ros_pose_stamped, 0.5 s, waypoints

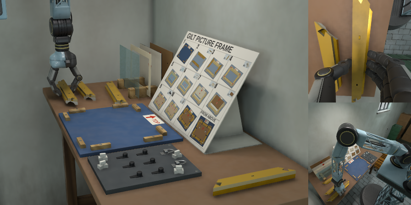R 454 434 23, 1 0 -100, -100 9 -1, 36, tips 0 -31 175, 30 29 178, 0 29 178, -30 29 178. Base. Camera 26 -1308 538, 42 85 -31, 90 -45 0
pose: {position: {x: 0.4541, y: 0.4343, z: 0.0228}, orientation: {x: -0.675, y: 0.738, z: -0.002, w: 0.003}}
gripper: {position: 0.0362}
thumb: {thumb_x: 0.0000, thumb_y: -0.0307, thumb_z: 0.1752}
index: {index_x: 0.0303, index_y: 0.0289, index_z: 0.1780}
middle: {middle_x: 0.0000, middle_y: 0.0288, middle_z: 0.1779}
ring: {ring_x: -0.0303, ring_y: 0.0287, ring_z: 0.1780}
base: {forward: 0.0000, left: 0.0000, turn_left: 0.000}

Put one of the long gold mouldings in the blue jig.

pose: {position: {x: 0.4431, y: 0.3552, z: 0.0579}, orientation: {x: -0.433, y: 0.901, z: 0.001, w: 0.000}}
gripper: {position: 0.0217}
thumb: {thumb_x: 0.0000, thumb_y: -0.0102, thumb_z: 0.1682}
index: {index_x: 0.0303, index_y: 0.0169, index_z: 0.1750}
middle: {middle_x: 0.0000, middle_y: 0.0169, middle_z: 0.1750}
ring: {ring_x: -0.0303, ring_y: 0.0167, ring_z: 0.1750}
